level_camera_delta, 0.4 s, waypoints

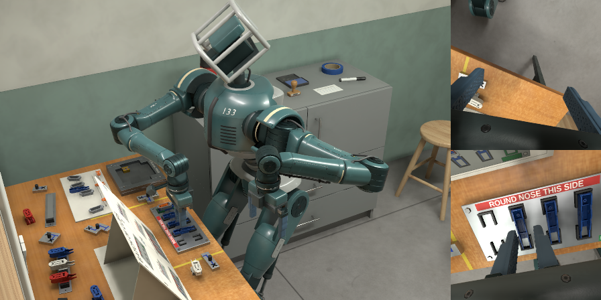R -169 1085 1424, 1 100 0, -44 1 90, 23. L 94 965 1248, 0 100 0, 62 0 -78, 110. Base. Camera 1942, -1 50 86, 100 2 0

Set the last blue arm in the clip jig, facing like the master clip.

R447474537501500500495 L500500500 B500500500
